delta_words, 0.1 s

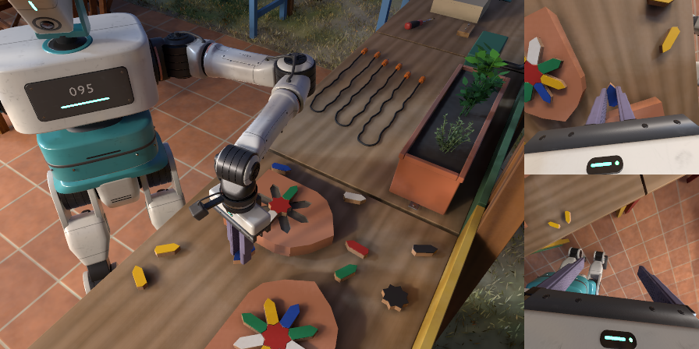R -532 466 495, 0 100 0, -92 0 -39, 128. L -35 738 513, 0 100 0, -69 0 72, 21. Base. Camera 1620, 1 70 72, 100 -1 0

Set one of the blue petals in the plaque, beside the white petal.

R right 0 L right 6 up 27 away 32 cw 8 close 10 B500500500
